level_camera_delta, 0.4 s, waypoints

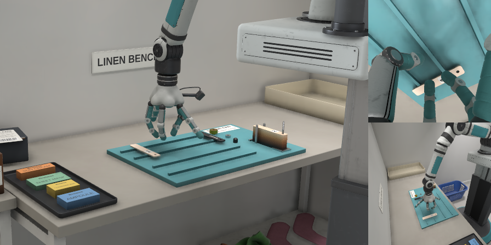R -38 522 1754, 0 100 0, -77 0 -64, 38, tips 0 -27 147, 113 -37 129, 16 22 146, -16 22 147, -112 -36 129. Camera 596, 1 27 96, 100 -3 0

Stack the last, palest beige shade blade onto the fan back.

R440519482500500501501t500500500i500500500m500500500r500500500l500500501
